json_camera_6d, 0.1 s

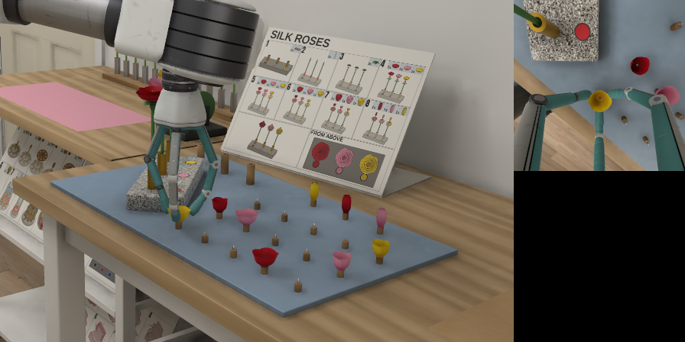R -128 64 1368, -4 95 30, 83 20 -53, 32, tips 0 -21 200, 20 12 199, -20 11 199. Base. Camera 515, 5 -95 -30
{"arm": {"position": [-0.128, 0.064, 1.368], "rotation": [0.562, -0.222, 0.797, 0.826, 0.203, -0.526], "gripper": 0.032, "thumb": [0.000, -0.021, 0.200], "index": [0.020, 0.012, 0.199], "middle": [-0.020, 0.011, 0.199]}, "base": [0.000, 0.000, 0.000]}

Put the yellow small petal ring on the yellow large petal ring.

{"arm": {"position": [-0.128, 0.062, 1.367], "rotation": [0.562, -0.222, 0.797, 0.826, 0.203, -0.526], "gripper": 0.029, "thumb": [0.000, -0.021, 0.199], "index": [0.018, 0.011, 0.199], "middle": [-0.018, 0.010, 0.199]}, "base": [0.000, 0.000, 0.000]}
